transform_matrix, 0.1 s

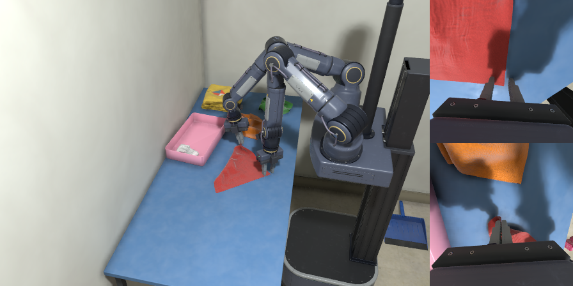R 504 -55 42, -24 0 -97, -97 0 24, 2. L 343 101 13, 2 2 -100, -76 -65 -3, 30. Base. Camera 184 1401 1159, 24 -76 -60, -96 -28 -3
right matrix: -0.003 -0.970 -0.244 0.504 -1.000 0.003 0.003 -0.055 -0.002 0.244 -0.970 0.042; gripper: 0.002
left matrix: 0.652 -0.758 0.023 0.343 -0.758 -0.652 0.024 0.101 -0.003 -0.032 -0.999 0.013; gripper: 0.030
base: 0.000 0.000 0.000

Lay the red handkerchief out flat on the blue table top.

right matrix: -0.003 -0.969 -0.246 0.504 -1.000 0.003 0.002 -0.054 -0.001 0.246 -0.969 0.042; gripper: 0.000
left matrix: 0.653 -0.757 0.027 0.346 -0.757 -0.652 0.029 0.103 -0.004 -0.039 -0.999 0.011; gripper: 0.027
